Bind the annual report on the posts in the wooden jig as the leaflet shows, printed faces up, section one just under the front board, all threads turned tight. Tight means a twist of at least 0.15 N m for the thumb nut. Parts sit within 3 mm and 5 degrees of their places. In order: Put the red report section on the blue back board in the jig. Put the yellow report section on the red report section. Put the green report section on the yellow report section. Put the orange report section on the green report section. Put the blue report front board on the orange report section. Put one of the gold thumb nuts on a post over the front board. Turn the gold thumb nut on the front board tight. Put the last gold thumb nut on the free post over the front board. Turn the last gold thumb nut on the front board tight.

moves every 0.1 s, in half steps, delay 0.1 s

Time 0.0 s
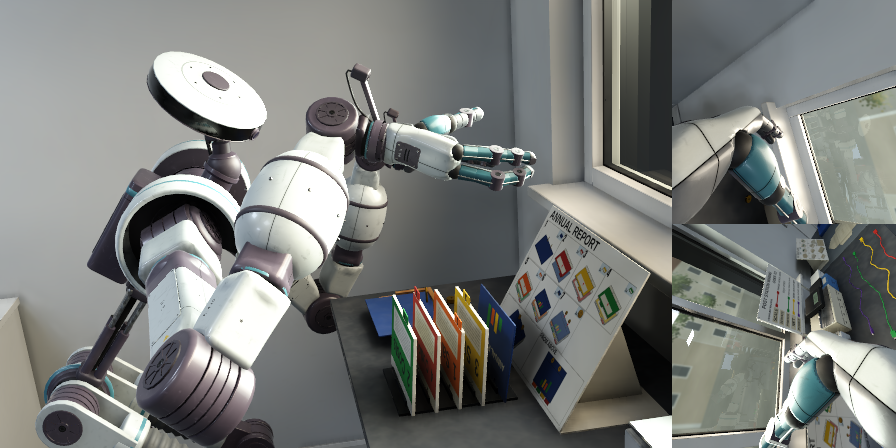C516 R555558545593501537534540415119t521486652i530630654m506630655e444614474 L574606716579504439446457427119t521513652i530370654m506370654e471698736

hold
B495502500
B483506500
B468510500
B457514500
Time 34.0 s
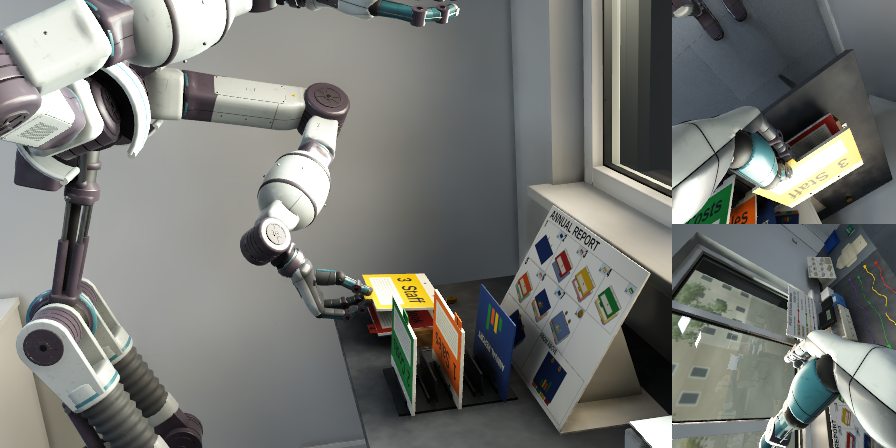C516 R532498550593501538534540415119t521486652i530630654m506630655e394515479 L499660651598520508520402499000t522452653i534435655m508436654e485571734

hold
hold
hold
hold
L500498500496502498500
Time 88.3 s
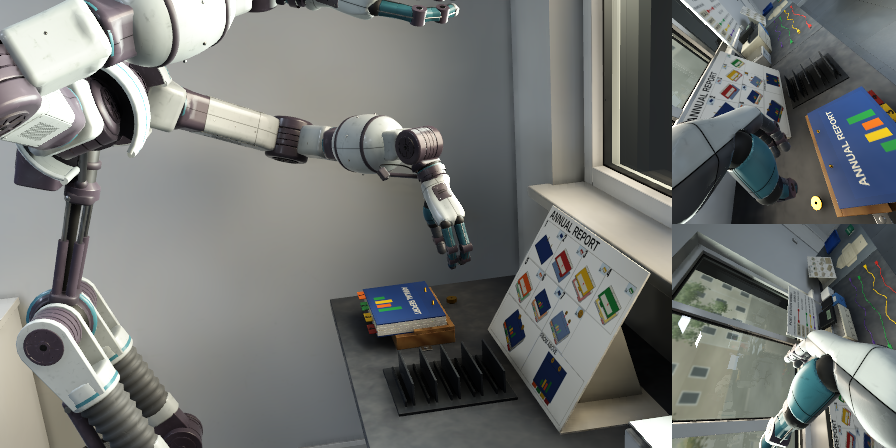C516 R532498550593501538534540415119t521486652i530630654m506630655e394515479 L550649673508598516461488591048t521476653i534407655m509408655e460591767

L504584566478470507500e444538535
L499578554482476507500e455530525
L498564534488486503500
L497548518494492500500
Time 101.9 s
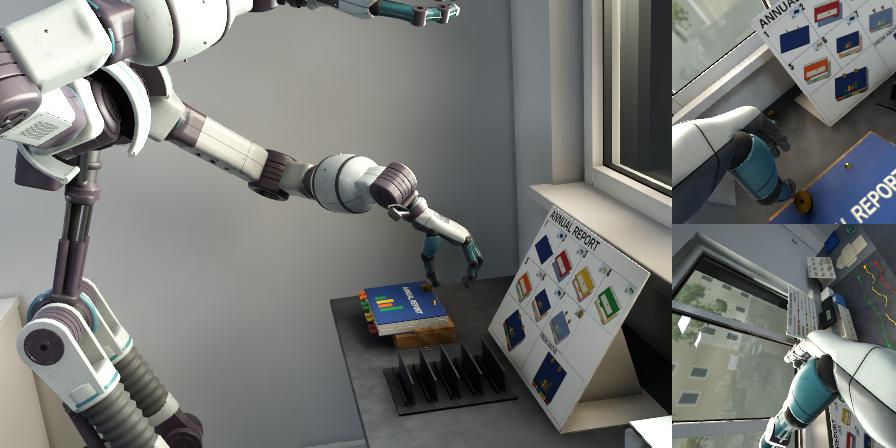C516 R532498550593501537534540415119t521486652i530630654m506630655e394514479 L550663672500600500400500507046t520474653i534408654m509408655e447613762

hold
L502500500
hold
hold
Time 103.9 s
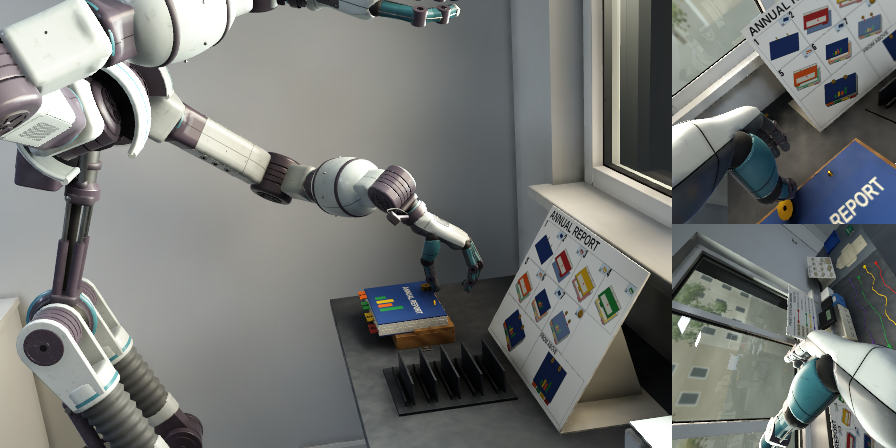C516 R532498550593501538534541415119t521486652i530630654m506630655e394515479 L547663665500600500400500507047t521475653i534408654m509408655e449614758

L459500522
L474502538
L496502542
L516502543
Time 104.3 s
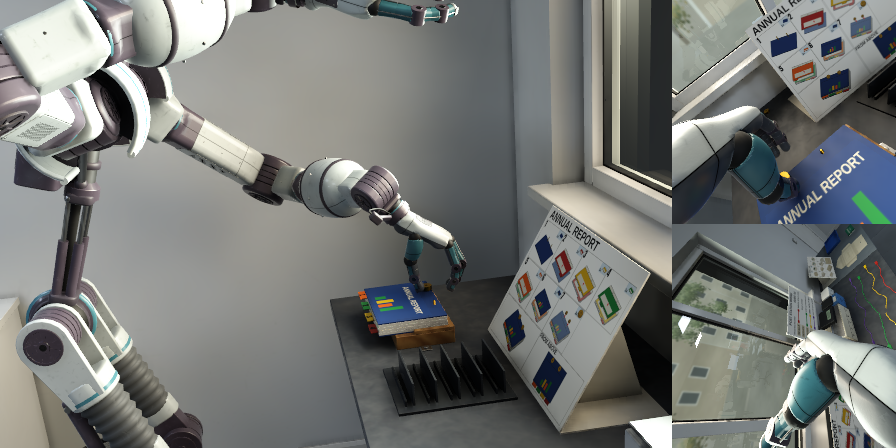C516 R532498550593501538534540415119t521486652i530630654m506630655e394515479 L539663670501600500400501507049t525477654i534408654m509408655e444616763

L536500534t495497499e507482512
L549500519t495493499e520482497
L554500493t498491499
L544502467t501493499
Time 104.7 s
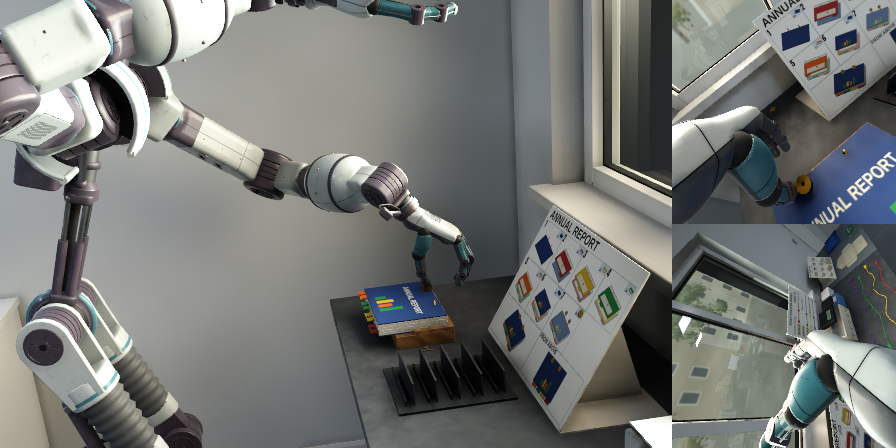C516 R532498551593501538534540415119t521486652i530630654m506630655e394515479 L547663676500600500400500507050t519478653i534408654m509408655e444613766

L511500449t502499500
L479498445
L456498468t502502501
L450498497e479506519
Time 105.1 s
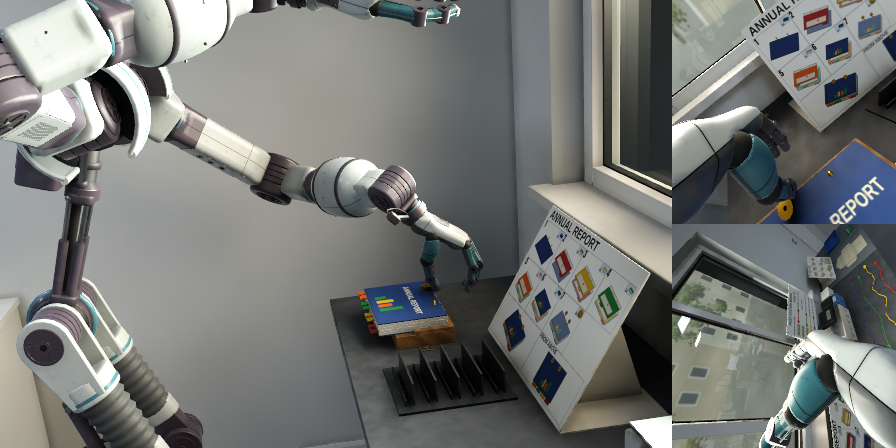C516 R532498550593501538534541415119t521486652i530630654m506630655e394515479 L547663665500600500400500507047t521475653i534408654m509408655e449615758

L457500522e474498536
L474502538
L496502542
L516500543t496501499
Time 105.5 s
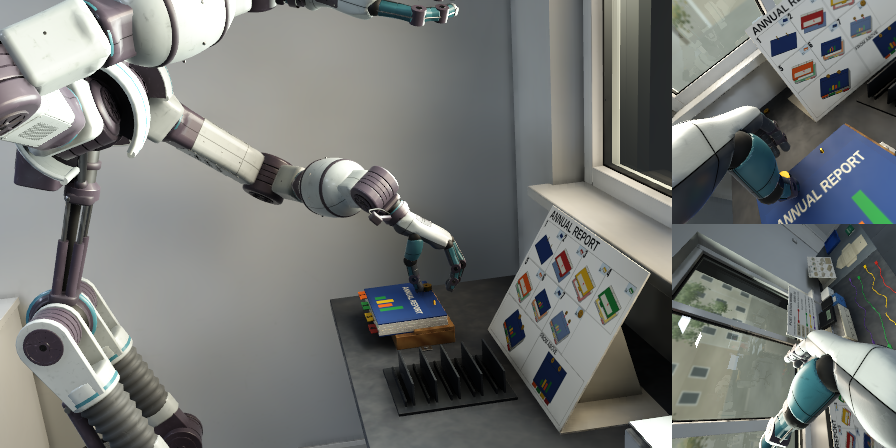C516 R532498550593501538534540415119t521486652i530630654m506630655e394515479 L539663670501600500400501507049t525477654i534408654m509408655e444615764

L536500532t495497499
L549500519t495493499
L554500493t498491499
L544500467t501492499e536496462
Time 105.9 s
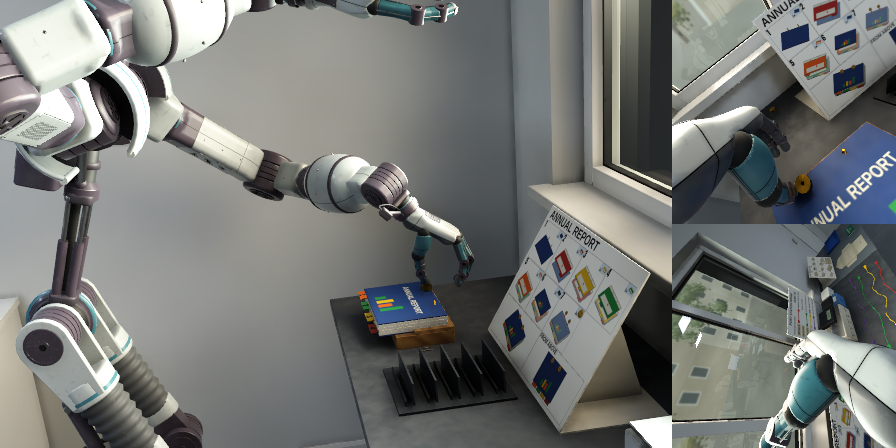C516 R532498551593501538534540415119t521486652i530630654m506630655e394515479 L547663676500600500400500507050t519478653i534408654m509408655e444613766

L513500449t502499500e526504464
L479498447e511512473
L456500468t502502501e490514495
L450498497e477508517
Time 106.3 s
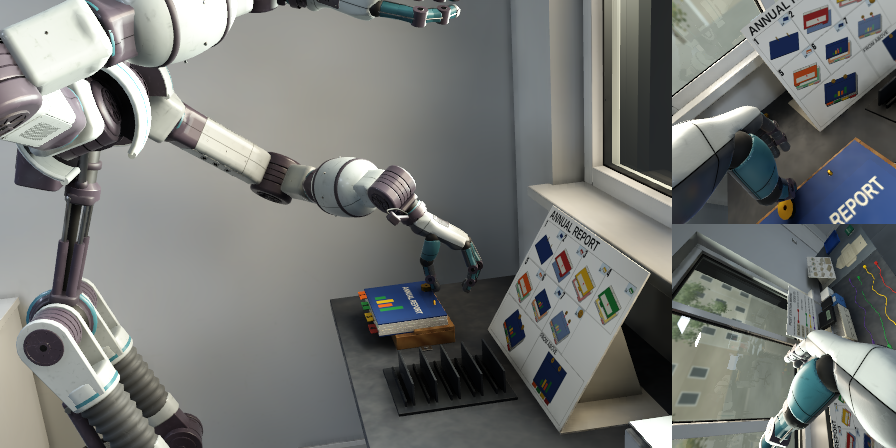C516 R532498550593501538534541415119t521486652i530630654m506630655e394515479 L547663665500600500400500507047t521475653i534408654m509408655e449614759

L459500522
L474502538
L496500542t498501500
L516502543
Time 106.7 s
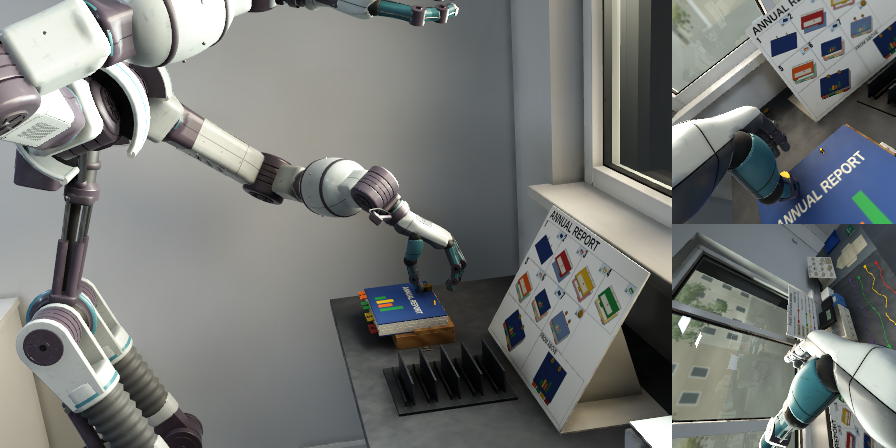C516 R532498550593501538534540415119t521486652i530630654m506630655e394515479 L540663670501600500400501507049t525477654i534408654m509408655e444615764

L536500532t495497499
L549500519t495493499
L554500493t498491499
L544500467t501493499e536496464
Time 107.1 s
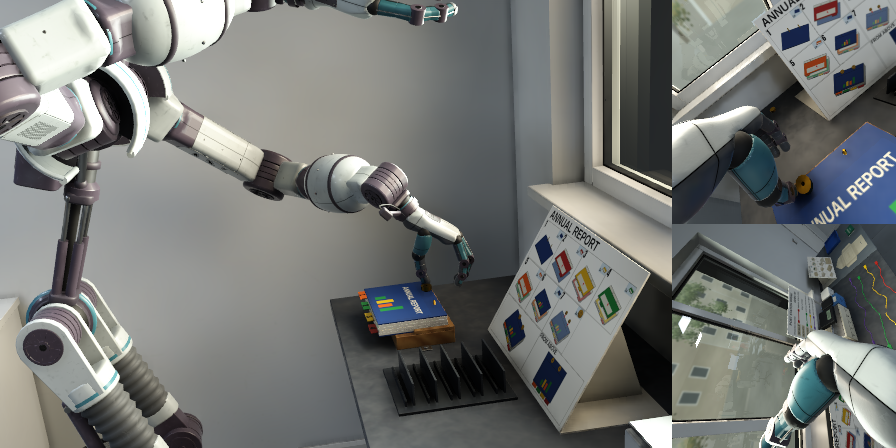C516 R532498551593501538534540415119t521486652i530630654m506630655e394515479 L547663676500600500400500507050t519478653i534408654m509408655e444613766

L511498447t502499500
L479498445
L456500468t502502501
L450500499
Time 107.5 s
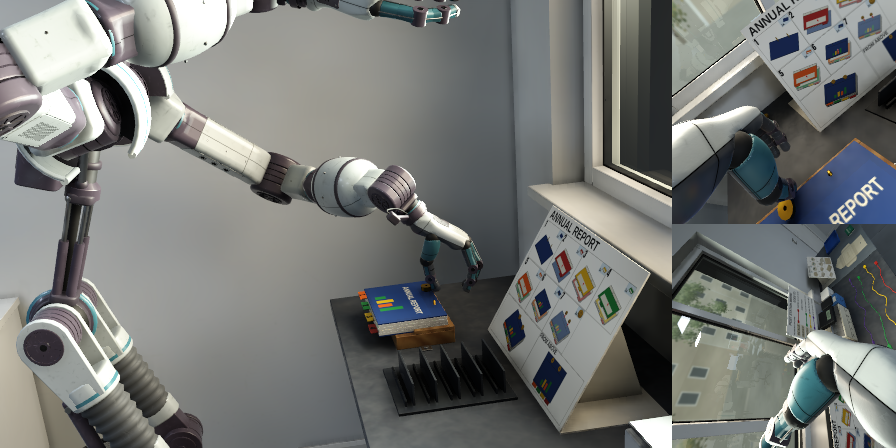C516 R532498550593501538534541415119t521486652i530630654m506630655e394515479 L547663665500600500400500507047t521475653i534408654m509408655e449614758

L457502522
L474500538
L496500542e484484533
L516502543t496500499e495480526
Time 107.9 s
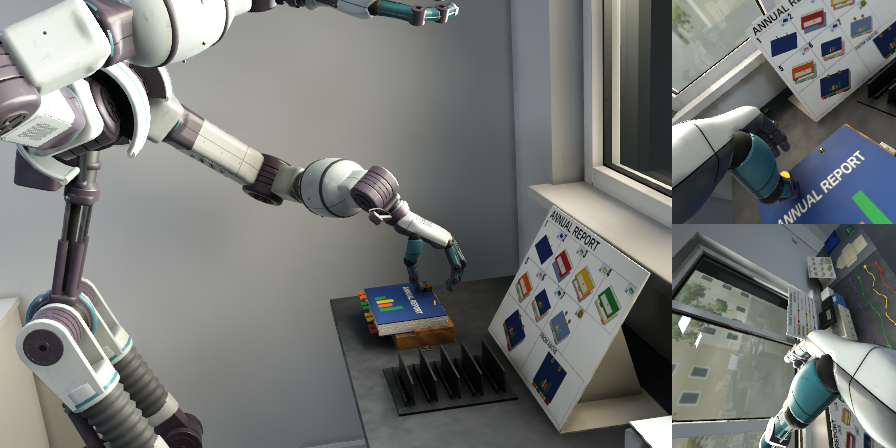C516 R532498550593501538534540415119t521486652i530630654m506630655e394515479 L539663670501600500400501507049t525477654i534408654m509408655e444616764

L536500532t495498499
L547502519t495493499
L550500495t498492499
L541500478t501493499
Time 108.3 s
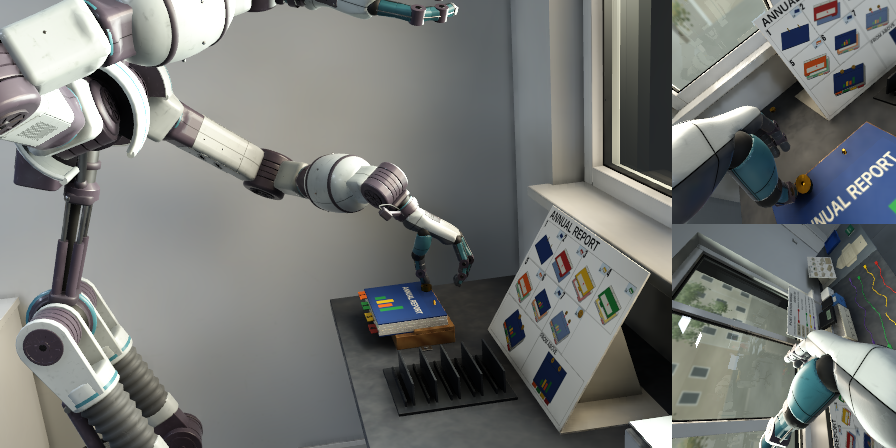C516 R532498551593501538534540415119t521486652i530630654m506630655e394515479 L547663676500600500400500507050t519478653i534408654m509408655e444613766

L525500477t502499500
L513498487
L506498496
hold
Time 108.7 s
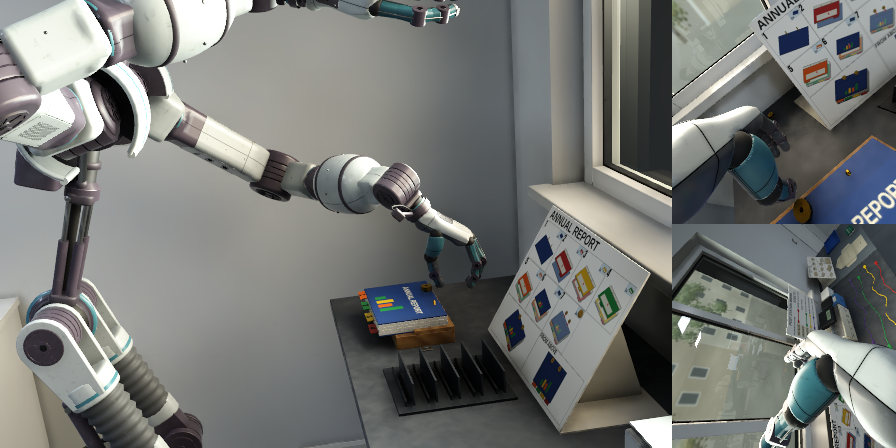C516 R532498550593501538534541415119t521486652i530630654m506630655e394515479 L552663671500600500400500507047t521476653i534408654m509408655e449613761

L500500500
hold
hold
L500500500
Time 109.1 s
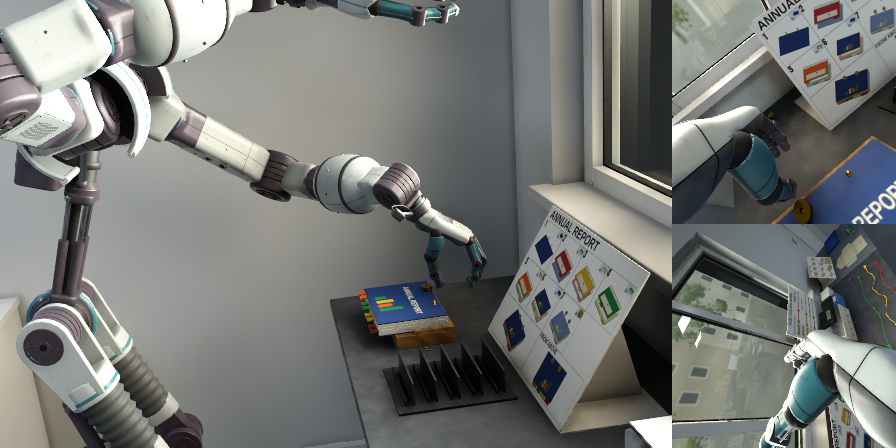C516 R532498550593501538534540415119t521486652i530630654m506630655e394515479 L552663672500600500400500507048t521476653i534408654m509408655e449613761

L491500486
L478500461
L462500458e499510488
L453500481
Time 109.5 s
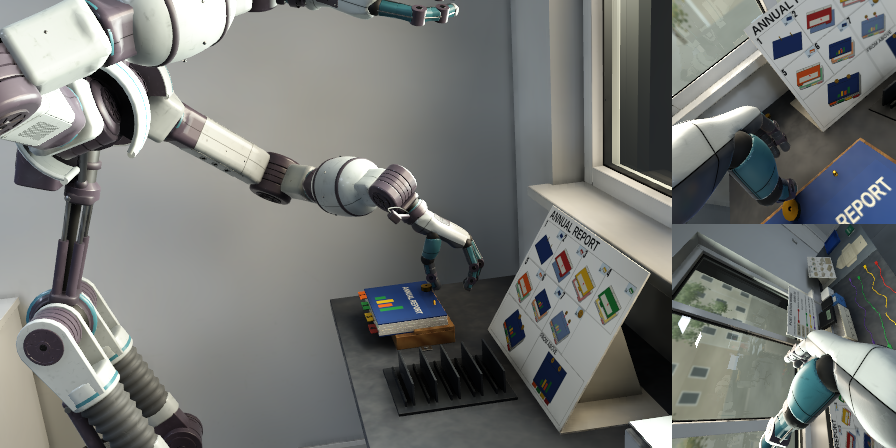C516 R532498551593501538534540415119t521486652i530630654m506630655e394515479 L548663666500600500400500507048t521476653i534408654m509408655e449614759

L455500511
L464502530
L484500541
L506502544t498501500
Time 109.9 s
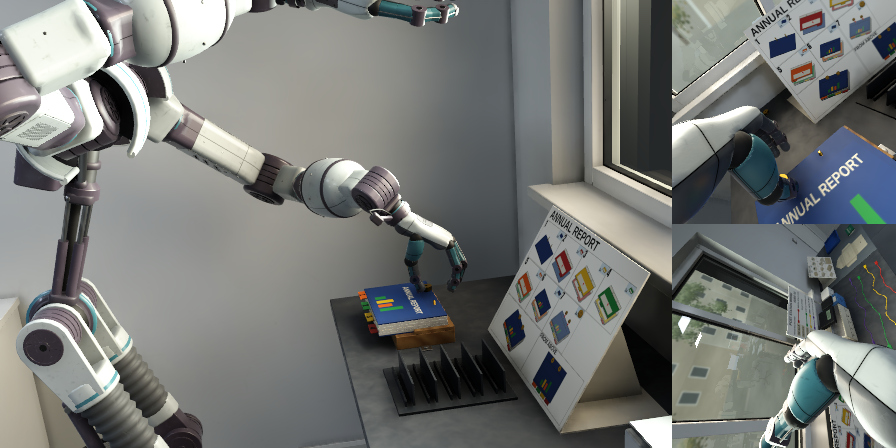C516 R532498550593501538534540415119t521486652i530630654m506630655e394515479 L540663669501600500400501507048t524476653i534408654m509408655e445615763

L526502539t496500500
L544502528t496496500
L552502507t497493500e525486487
L553500479t500492500
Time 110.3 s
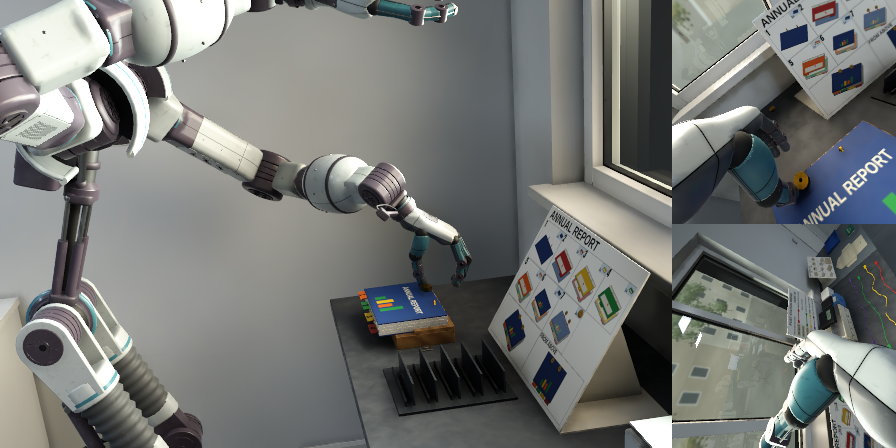C516 R532498551593501538534540415119t521486652i530630654m506630655e394515479 L545663676500600500400500507052t519481653i534408654m509408655e443614766

L530498456t501496500
L493500444t502499500
L466500458t501501500
L451500489
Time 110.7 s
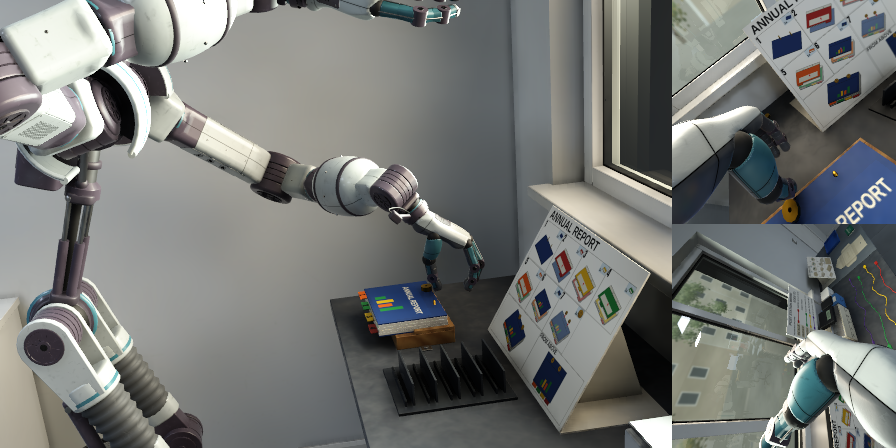C516 R532498550593501537534541415119t521486652i530630654m506630655e394514479 L549663666500600500400500507047t521475653i534408654m509408655e449614759

L455500515
L473500524t500502500e482494531
L487502527t497504500
L496502528t495504500
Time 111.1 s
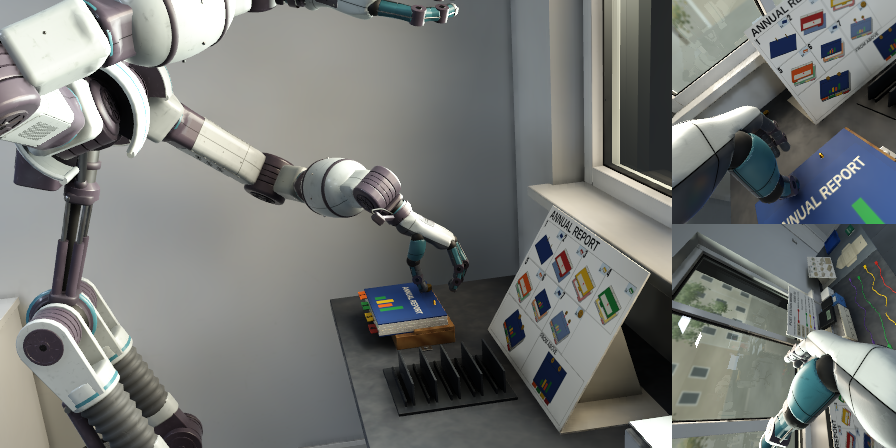C516 R532498550593501538534540415119t521486652i530630654m506630655e394515479 L541663668501600500400501507045t526473653i534408654m509408655e445615762

L502502530t492504500
L508504532t490503500
L498504530t489499499
L473504526t488496499
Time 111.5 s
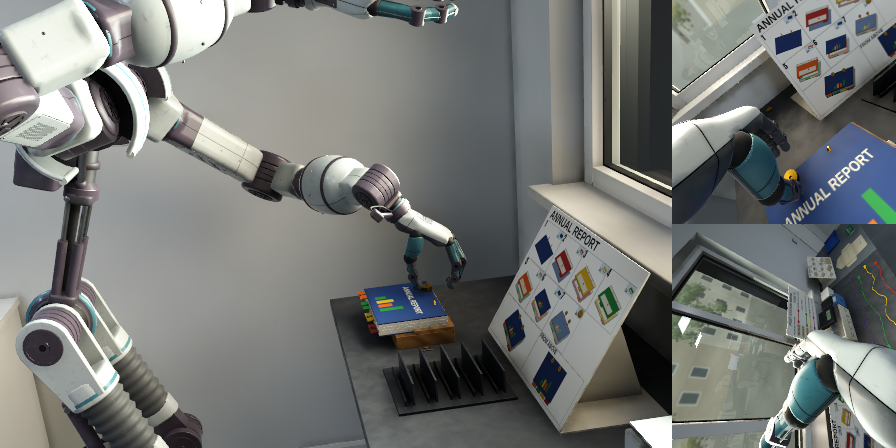C516 R532498550593501538534540415119t521486652i530630654m506630655e394515479 L540662673500600500400500507054t525482654i534408654m509408655e443614766

L464504498t497496499
L472500462t503498500
L495498444t505498500
L519500445e534506456
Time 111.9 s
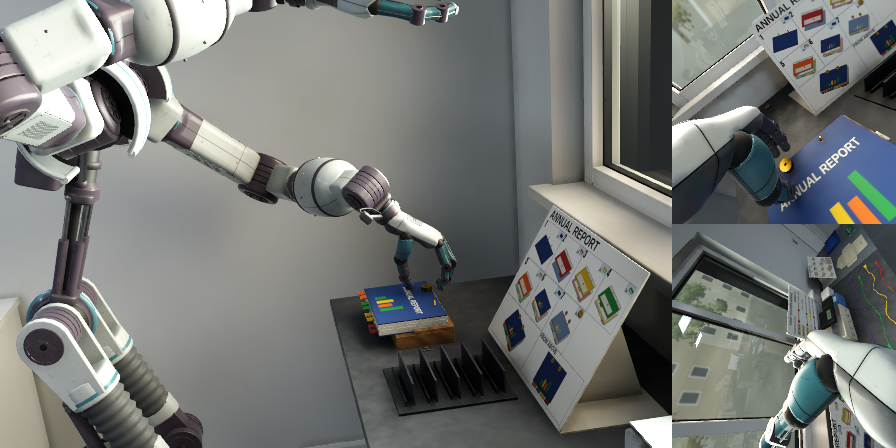C516 R532498551593501538534540415119t521486652i530630654m506630655e394515479 L534663670501600500400501507049t519477653i534408654m509408655e440616767

L534502470e532496468
L538500504
L523500525
L504498528
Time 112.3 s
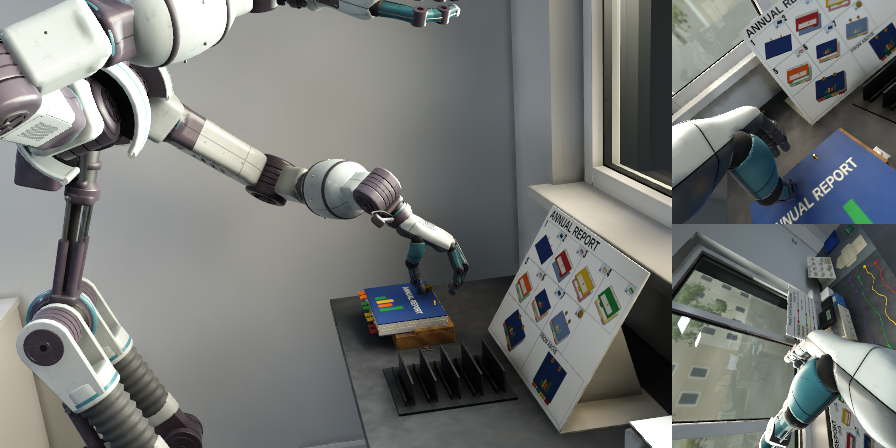C516 R532498550593501538534541415119t521486652i530630654m506630655e394515479 L541663666500600500400500507048t521476653i534408654m509408655e446616761

L493498524
L495500526
L502502530t493501500
L506504532t490502500
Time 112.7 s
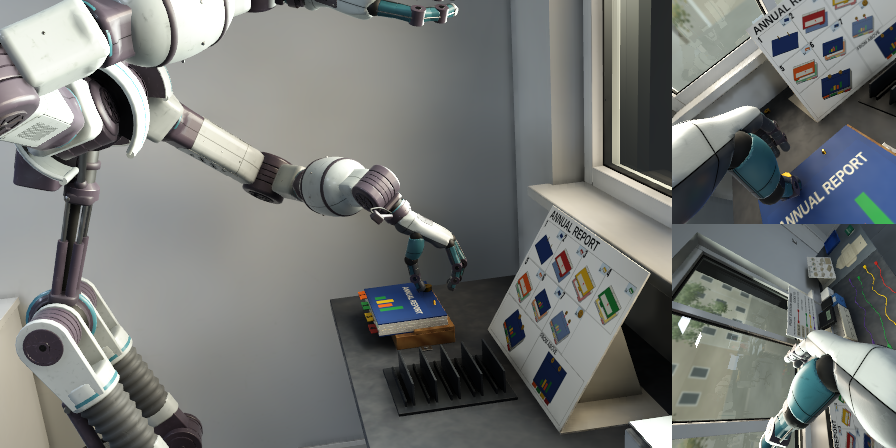C516 R532498550593501538534541415119t521486652i530630654m506630655e394515479 L540662670501600500400501507047t530475653i534408654m509408655e444615764

L498504532t487501500
L479506527t485498500
L471508518t487496499
L476502505t499498500
